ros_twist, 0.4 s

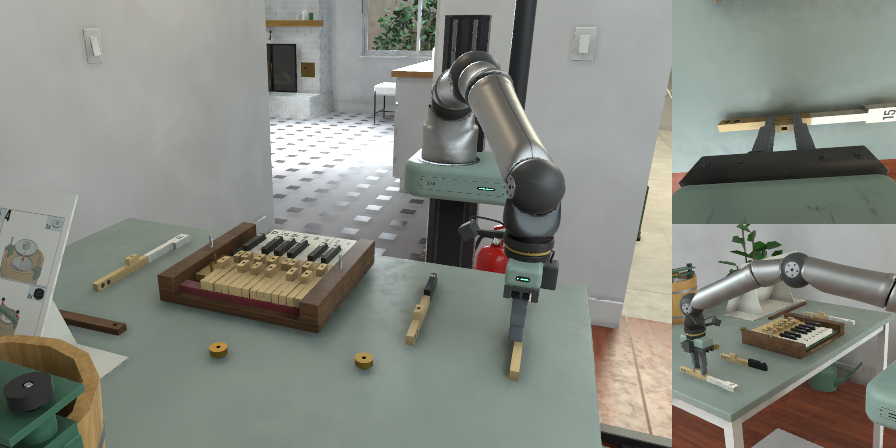R 715 235 28, 0 0 -100, -100 0 0, 25. Base. Camera 1493 244 464, -87 -34 -34, -36 93 0

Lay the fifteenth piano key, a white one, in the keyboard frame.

twist: {linear: {x: 0.000, y: 0.000, z: 0.028}, angular: {x: 0.00, y: 0.00, z: 0.00}}
gripper: {position: 0.013}
cmd_vel: {linear: {x: 0.000, y: 0.000}, angular: {z: 0.000}}
